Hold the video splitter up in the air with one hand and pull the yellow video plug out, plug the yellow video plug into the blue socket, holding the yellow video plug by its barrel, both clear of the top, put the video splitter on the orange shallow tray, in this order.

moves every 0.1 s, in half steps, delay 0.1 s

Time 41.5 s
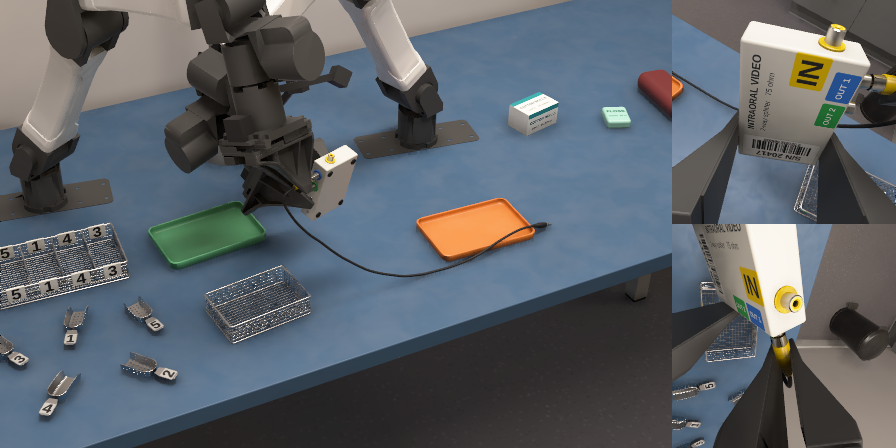C536 R489697542523592469576463447010 L492709556562549439435489425060

R623442722561444446500 L401430458481538498500
R638432763571434438500 L389424452480542500500
R652420801582424431500 L377416448479546502500
R659412824587416428500 L371414446476548505500
R663404842590408423500 L368410443477548508500
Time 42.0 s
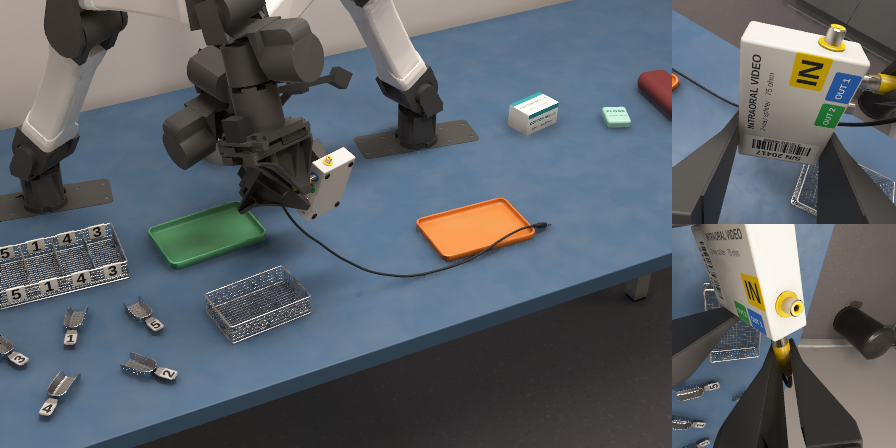C536 R490697544525592470575462446010 L490709555560551438434488426060

R664402851590406423500 L370408437474548511500
R500500500500500500500 L500500500500500500500
hold
hold
hold
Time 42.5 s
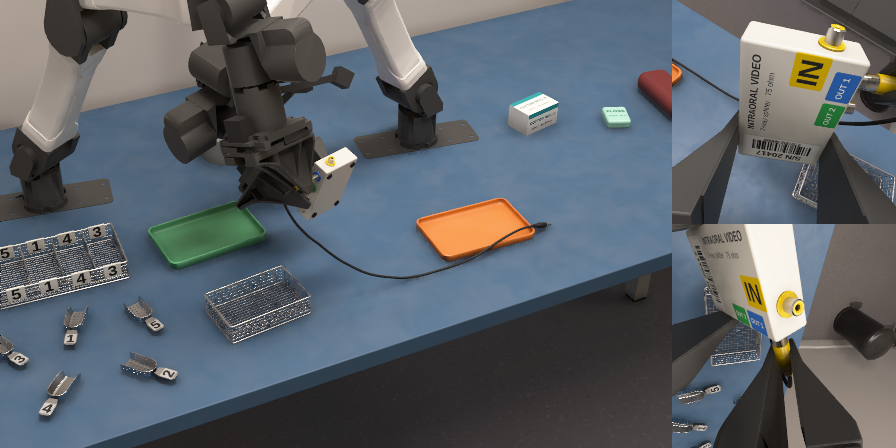C536 R490698544524592470575463445010 L491710557558556440435488425060

hold
R516492512504496495500 L491488488493504492500
R539494542514490488500 L475478476485512486500
R564496578527482480500 L456466465477520480500
R589494614539472472500 L442458457472526477500
R609488652550464463500 L429454452470532473500
R627480688564454455500 L417450448468538469500
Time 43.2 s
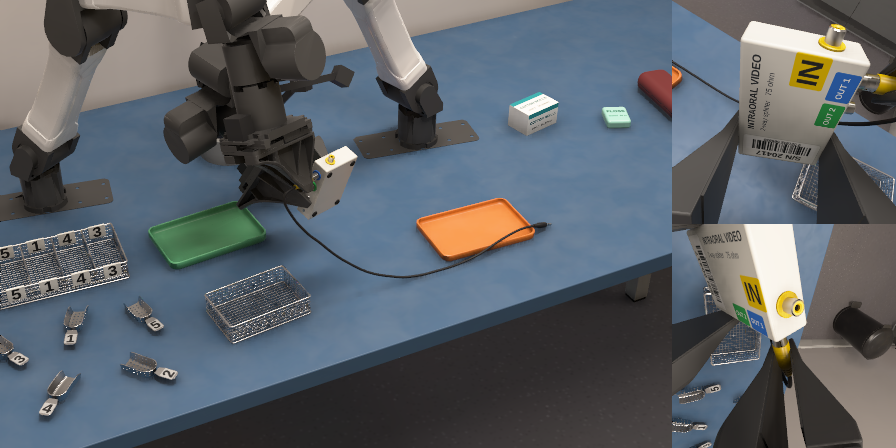C536 R489697543523592469574463445010 L491709556559554440435488425060

R644466725572444447500 L405442446466542465500
R659452762584434438500 L391438446467546460500
R672436797593424430500 L378430446465550456500
R683416830603414420500 L366426445466552455500
R691400858613406412500 L357424448467556450500
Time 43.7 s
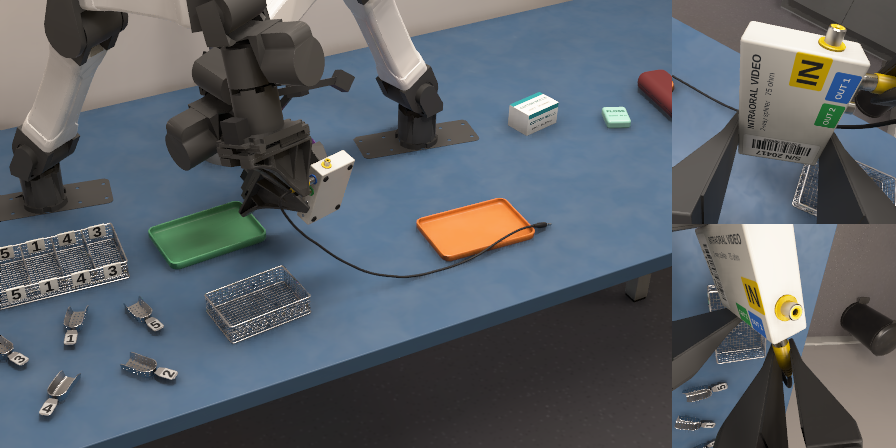C536 R490698544523593471573464442010 L491710555560548436432490428060

R695390864618402406500 L357426450473554450500
R694384861619402404500 L361430456479552452500
R500500500500500500500 L500500500500500500500
hold
hold
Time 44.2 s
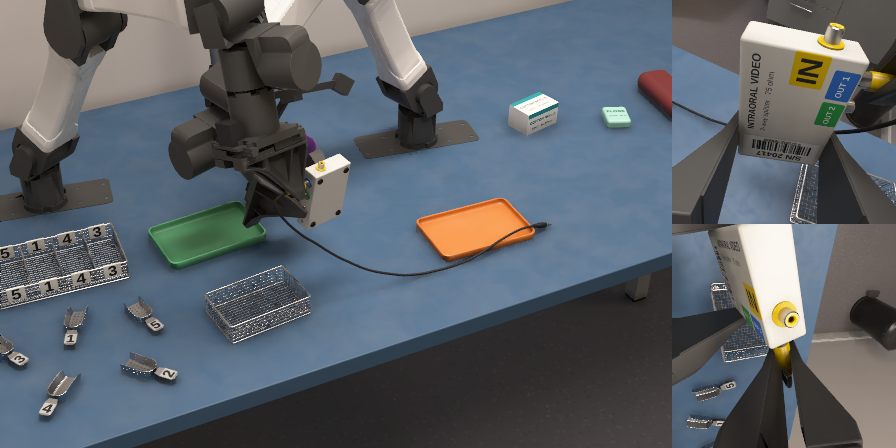C536 R489699544521594473570466437010 L491710553561539431427491432060

hold
hold
hold
R512496507500496497500 L492492497
R492500487495502504500 L504492501496494502500
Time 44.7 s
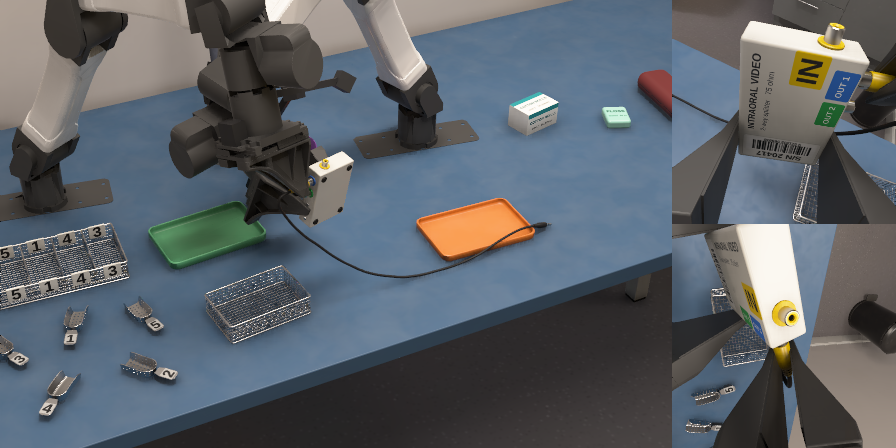C536 R488699543520594472570466437010 L492711554561542433429492430060

R472502467490508510500 L518490503496490502500
R458502453486512515500 L526486505494486505500
R446504445484514518500 L530480507492486507500
R448504446483514520500 L526480509491486508500
R452504451484512518500 L521480506490488507500
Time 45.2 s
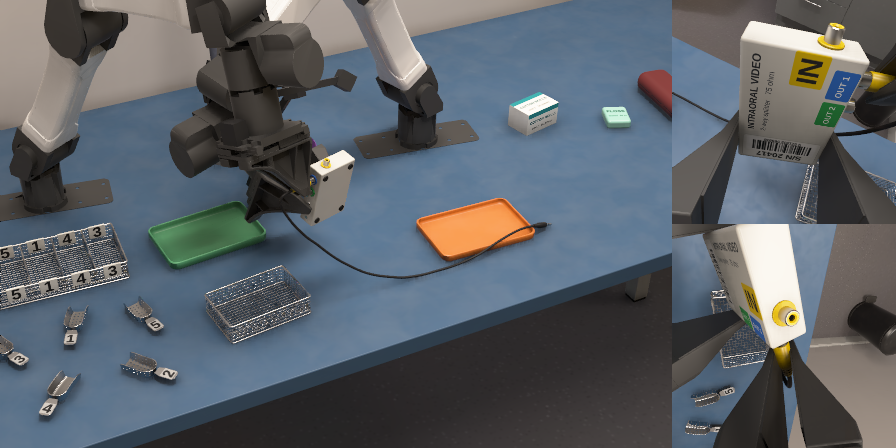C536 R487699542520594471569466437010 L492710554562543434430492429060

R478500479491504508500 L497476498486496502500
R505498506498496499500 L474474488484506495500
R517496518501494496500 L470474487
R525496524503492492500 L468474486484508495500
R525496524
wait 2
R520496517502492494522
hold
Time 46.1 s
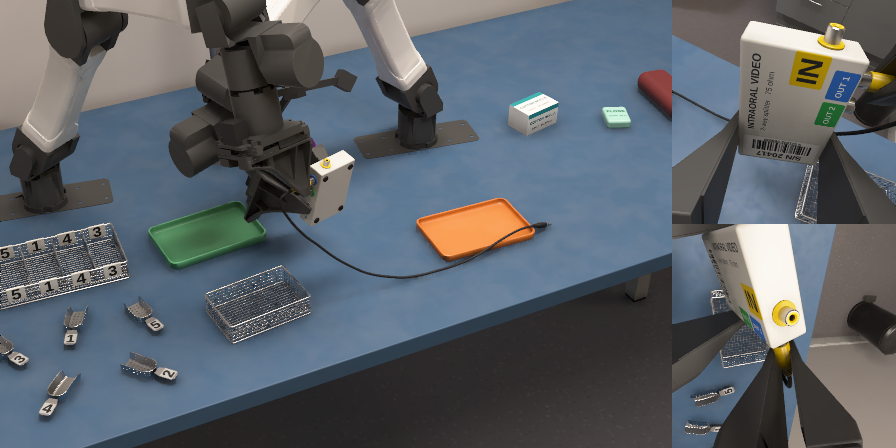C536 R488699543521594472570466437010 L492710554561543434430491429060

hold
hold
R506488505499496494500
R498474496496496492500
R483458490492496487500
R468438486493498482500
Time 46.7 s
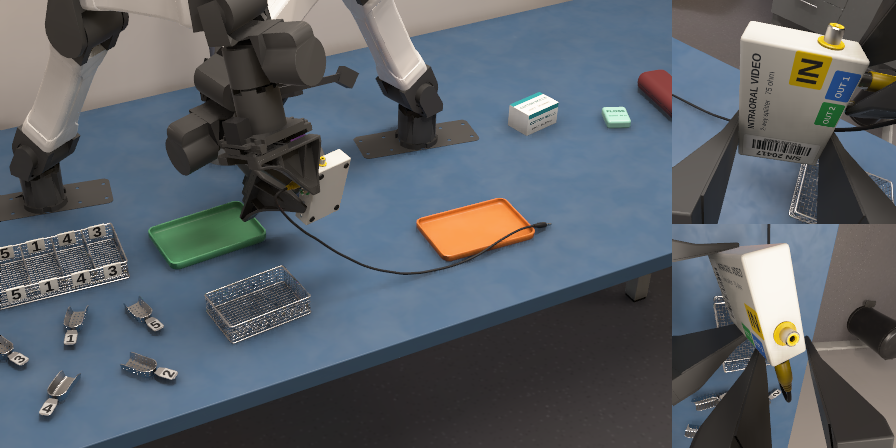C536 R489698544522594473570465438032 L490710554560542432429490430060

R446428479494500478513 L496484492491498498500
R424426465498504476500 L514490498500486507500
R405444456504508478516 L529494504508472519500
R398474453509510482500 L540496510518460529500
R400502457515508484506 L550498520526452539500
